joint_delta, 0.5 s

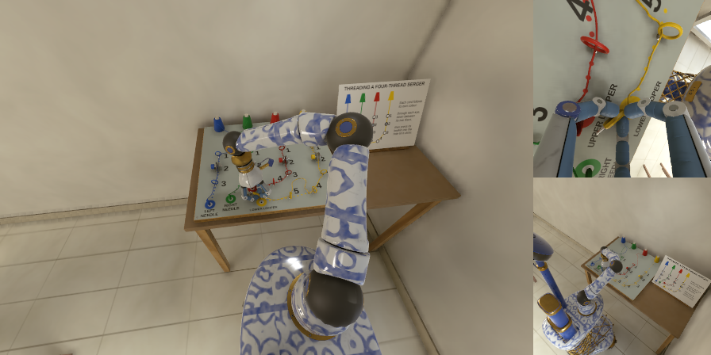R joints 23 55 69 105 -54 83 -108, 428 122 792, -19 -27 -94, -98 11 17, 10, tips 0 -13 132, 10 6 131, -11 7 133. Torso joints 409. Base. Head -6 51. Camera 15 143 1427, 62 -7 -78, -11 -99 0

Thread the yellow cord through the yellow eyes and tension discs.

R497505494505492493500498t500501500i500500500m501499499 B500500500 E501500
